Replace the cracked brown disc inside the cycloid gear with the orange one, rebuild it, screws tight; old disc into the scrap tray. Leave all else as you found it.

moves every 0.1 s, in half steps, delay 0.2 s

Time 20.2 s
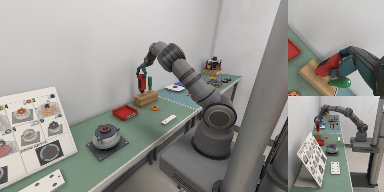C523 R497560480501600498426502568036t513515604i519563605m503563605e526517387

R502402491499498502500
R500416476499494502500
R494438448500488500500
R489454414502480501500
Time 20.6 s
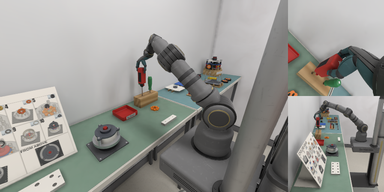C523 R497545479501600498426502567036t513515604i519563605m503563605e529515389

R484468386502476501500
R484476371500476500500
R484484365500480500500
R482488364497482500500
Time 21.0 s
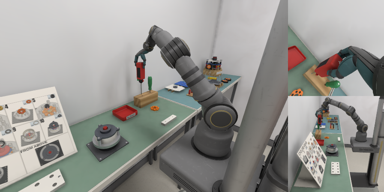C523 R495538467501600499420501560036t513515604i519562605m503563605e530510379

R479490364497486500500e531480387
R478492366498490499500
R472492366500494500500
R470492366500500500500
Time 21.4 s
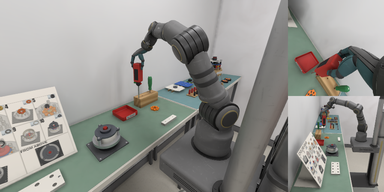C523 R492536442500600499414500550036t513514604i519562605m503563605e537503355

R465492368500504500500
R463494368500510500500e500550389
R456496370500514500500e495564395
R453498370500518500500
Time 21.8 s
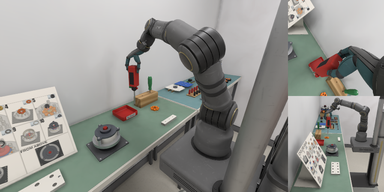C523 R486535419500600500414500550036t513514604i519562605m503563605e537509335

R450500373500522500500
R449502375499526502500
R453504386499526502500
R459508400499524502500
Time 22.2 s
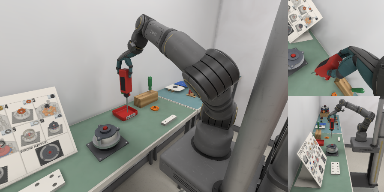C523 R478535397500600501420500560036t513514604i519562605m503563605e536522320

R472510431500516500500
R484512463500510500500
R493514486
R500514497
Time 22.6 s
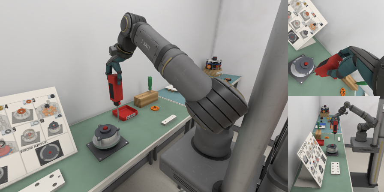C523 R471537381500600501428499569036t513514604i519562605m503563605e536530313

R502512501
hold
hold
hold
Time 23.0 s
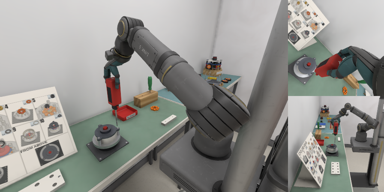C523 R471540380500600501429499570036t513514604i519562605m503563605e536532312

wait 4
R500496506
hold
hold
R500498503
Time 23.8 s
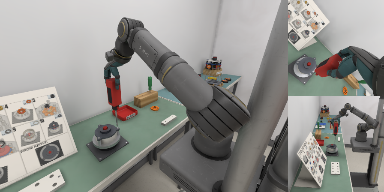C523 R471540380500600501429499570036t513514604i519562605m503563605e536532312

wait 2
R500500503
R499504504498500499500
R499508504
R499512504t504536487i498476492m501486496e504498498
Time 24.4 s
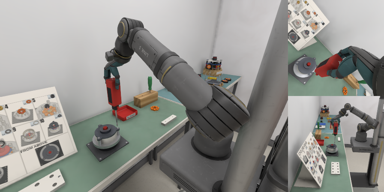C523 R471540380500600500429499570036t513514604i519562605m503563605e536532312

R500510503
hold
hold
hold
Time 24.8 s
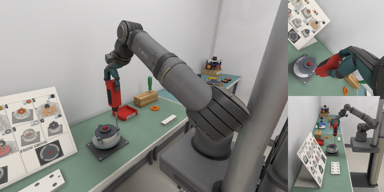C523 R471542381500600500429500570036t513514604i518562605m504563605e536532312

hold
R500500503
R500504503
R500508503
R502512501
R502514501
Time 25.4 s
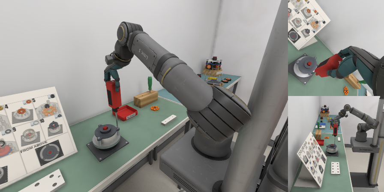C523 R471543381500600500429500570036t513514604i518562605m504563605e536532312

R500516503e491518495
Re487522497
hold
hold
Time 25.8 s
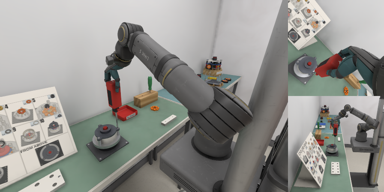C523 R471543380500600500429499570035t514514604i518562605m504562605e535533311

hold
R499514502
hold
hold
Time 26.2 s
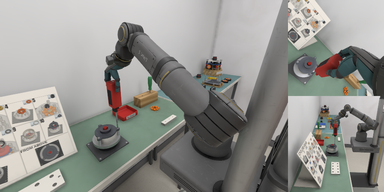C523 R471543381500600500429500570035t514514604i518562605m504562605e535534311

hold
hold
hold
hold
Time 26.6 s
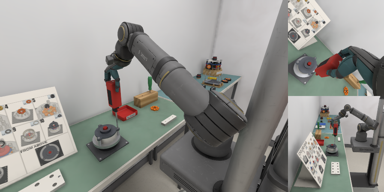C523 R471543380500600500429500570035t514514604i518562605m504562605e535534312

hold
R499516502
hold
R499516502
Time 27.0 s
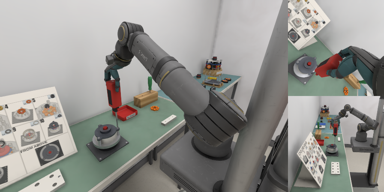C523 R471542380500600500429500570035t514514604i518562605m504562605e535534312

hold
hold
R499516502
hold
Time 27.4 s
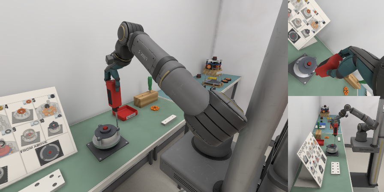C523 R471542380500600500429499570035t514514604i518562605m504562605e535534312

hold
R499516504
hold
hold
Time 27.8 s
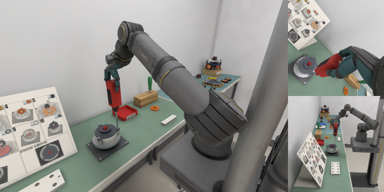C523 R471542380500600500429499570035t514514604i518562605m504562605e535534312

R499516502
hold
hold
hold
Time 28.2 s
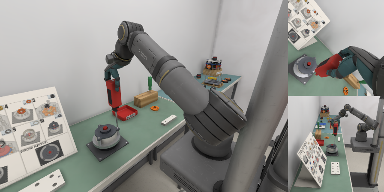C523 R471542381500600500429500570035t514514604i518562605m504562605e535534312

hold
hold
hold
hold
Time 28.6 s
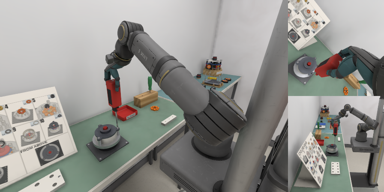C523 R471542380500600500429500570035t514514604i518562605m504562605e535534312

hold
Re490522497
R499514502e474540499
Re459556505
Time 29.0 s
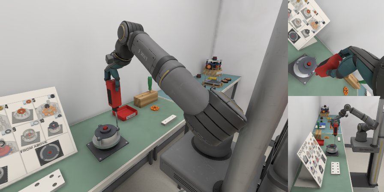C523 R471542380500600500429500570035t514514604i518562605m504562605e534534312

Re453566509
R500506503
R499492504
R496478499
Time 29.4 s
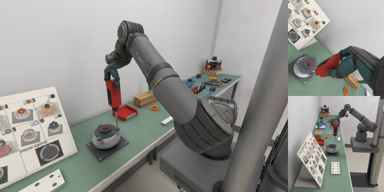C523 R471542380500600500429500570035t514514604i518562605m504562605e527542313

R490466494
R482466484
R475478476
R468490470
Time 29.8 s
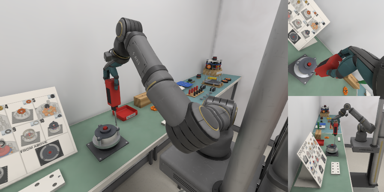C523 R470538379500600500429500570036t514514605i518562605m504563605e526541315

R468490470499502502500e471532515
R469490471500500503500e417594560
R478500479500498500500e412602572
Re439574559
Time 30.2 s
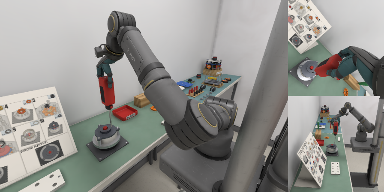C523 R464536374500600500429500571036t514514605i518562605m504563605e521545318

hold
R502500501
hold
hold
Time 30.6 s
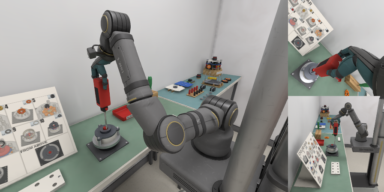C523 R462537372500600500428500570036t514514605i518562605m504563605e514555325

hold
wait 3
R494498495500486500500e508490491
R486496488500472500500e517478480
R480496480500460500500e529462469
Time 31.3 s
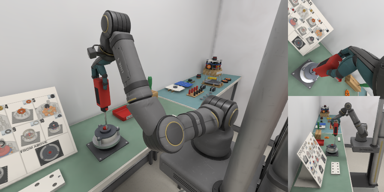C523 R462537372500600500428500570036t514514605i518562605m504563605e514555325

R477498478500456500500e532454469
R475498476500452500500e535450472
R473498477500452500500e535446477
R476502479500458500500e534448482
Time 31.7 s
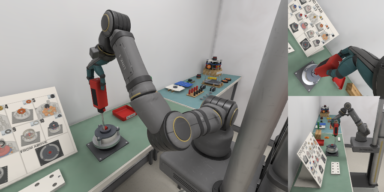C523 R459537369501600500415500552036t514514605i518562605m504563605e519548320

R482506482500464500500e530456486
R489512488499478502500e527470486
R495514496499488502500e520484488
R499512502e513494490
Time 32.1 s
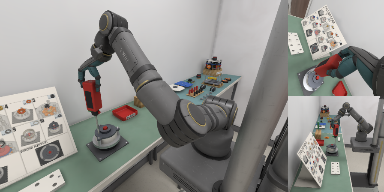C523 R455538365501600500405501532036t514514605i518562605m504562605e523541318

hold
hold
hold
hold
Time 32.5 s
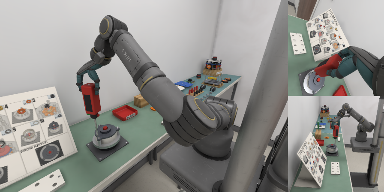C523 R454540364500600500404500527036t514514605i518562605m504562605e526539316

R500500503503500497500
R500504503
R500504503503500497500
R502504501
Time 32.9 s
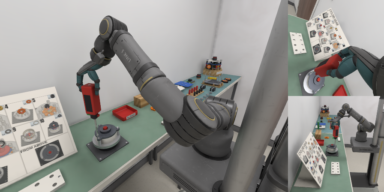C523 R454540365501600501404501527036t514514605i518562605m504562605e525539316

R502504501
R502506501
R500504503
hold
